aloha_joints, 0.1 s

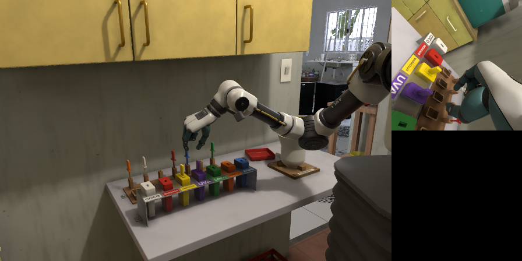R joints 12 42 117 37 -76 -13, 498 -386 188, 21 -27 -94, 90 43 8, 15, tips 15 26 124, 16 68 125, 6 43 72, -10 40 63, -22 39 56. Torso joints 386. Base. Camera 465 527 517, 2 -96 -28, -100 -1 -3
[0.211, 0.733, 2.040, 0.640, -1.334, -0.226, 0.16, 0.015, 0.026, 0.124, 0.016, 0.068, 0.125, 0.006, 0.043, 0.072, -0.010, 0.040, 0.063, -0.022, 0.039, 0.056, 0.386, 0.000, 0.000, 0.000]

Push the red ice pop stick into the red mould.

[0.312, 0.768, 1.836, 0.742, -1.269, -0.372, 0.17, 0.015, 0.025, 0.124, 0.015, 0.069, 0.125, 0.006, 0.043, 0.073, -0.010, 0.040, 0.066, -0.021, 0.039, 0.057, 0.386, 0.000, 0.000, 0.000]
